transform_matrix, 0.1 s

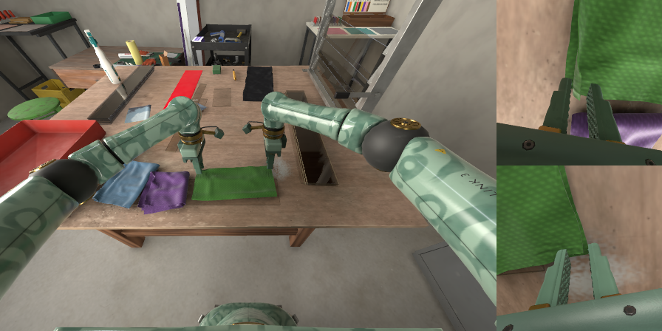R 589 -78 25, -15 0 -99, 99 0 -15, 21. L 563 175 27, -14 0 -99, -99 0 14, 18. Base. Head 0 50. Camera 182 0 498, 64 0 -77, 0 -100 0
right matrix: -0.002 0.988 -0.155 0.589 1.000 0.001 -0.003 -0.078 -0.003 -0.155 -0.988 0.025; gripper: 0.021
left matrix: -0.004 -0.990 -0.144 0.563 -1.000 0.004 0.005 0.175 -0.004 0.144 -0.990 0.027; gripper: 0.018
base: 0.000 0.000 0.000
head: 0.002 0.873

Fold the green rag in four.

right matrix: -0.002 0.995 -0.095 0.597 1.000 0.001 -0.003 -0.078 -0.003 -0.095 -0.995 0.039; gripper: 0.022
left matrix: -0.004 -0.997 -0.075 0.575 -1.000 0.005 -0.004 0.175 0.004 0.075 -0.997 0.041; gripper: 0.023
